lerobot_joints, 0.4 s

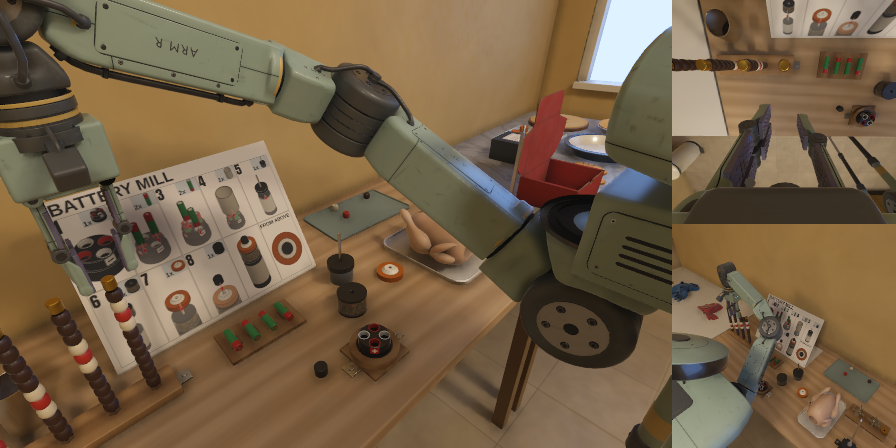R joints -8 120 -76 71 -64 111 -93, 572 405 286, 1 0 -100, 1 -100 0, 34. Torso joints 580. Base. Camera 153 421 510, 67 -55 -50, -65 -75 -5
{"j1.pos": -7.9, "j2.pos": 120.4, "j3.pos": -76.1, "j4.pos": 71.1, "j5.pos": -64.4, "j6.pos": 110.9, "j7.pos": -92.9, "grip.pos": 28, "t1.pos": 579.8, "forward.pos": 0.0, "left.pos": 0.0, "turn_left.pos": 0.0}

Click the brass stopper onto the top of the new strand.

{"j1.pos": -7.7, "j2.pos": 120.7, "j3.pos": -75.5, "j4.pos": 72.7, "j5.pos": -63.3, "j6.pos": 110.8, "j7.pos": -91.0, "grip.pos": 28, "t1.pos": 579.8, "forward.pos": 0.1, "left.pos": 0.0, "turn_left.pos": 0.0}
